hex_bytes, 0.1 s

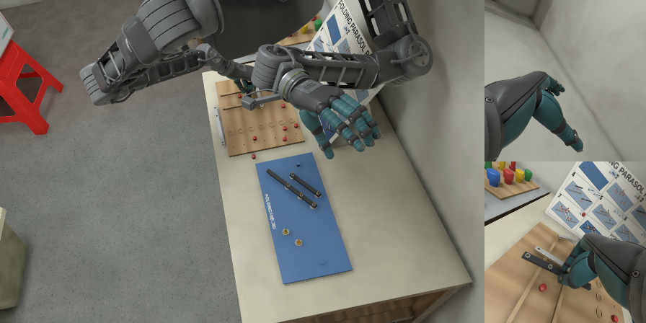R -91 987 999, 0 100 1, 99 0 16, 1, tips 15 34 125, 16 57 126, 7 44 68, -10 41 61. L 113 543 391, 47 55 -69, -31 84 45, 96, tips 15 12 123, 21 -106 124, 4 -106 125, -13 -107 122. Base. Camera 1048, -9 82 57, 99 11 0

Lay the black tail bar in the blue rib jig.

7E27FF7C8800800800FFF800800800800800800800800800800800800800800800800800800000800800800800800800800800800800800800800800800
